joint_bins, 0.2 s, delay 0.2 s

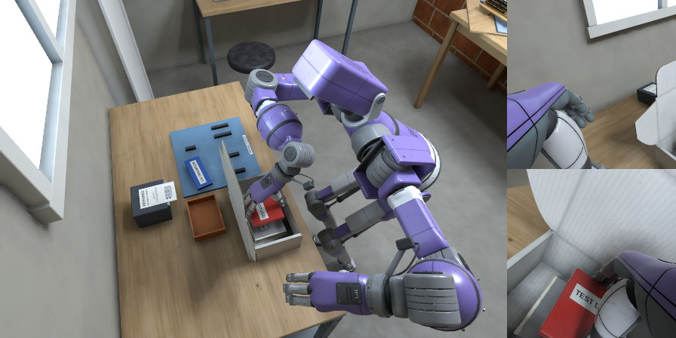R joints 141 -3 -90 101 -111 90 -81, 449 172 79, -1 2 -100, 99 11 -1, 96, tips 15 -9 124, 21 103 125, 4 103 125, -13 103 121. L joints 144 88 -58 78 112 -92 -1, 428 480 298, 19 -40 -90, -96 11 -26, 66, tips 15 -7 125, 21 -87 125, 4 -87 125, -12 -88 122. Torso joints 283. Base. Camera 569 674 938, -11 -61 -79, -98 20 -2

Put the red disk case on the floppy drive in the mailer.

124 128 127 129 123 129 129 221 128 115 126 128 136 126 128 131 127 128 131 127 128 128 128 128 128 128 128 175 128 128 128 128 128 128 128 128 128 128 128 128 128 128 128 128
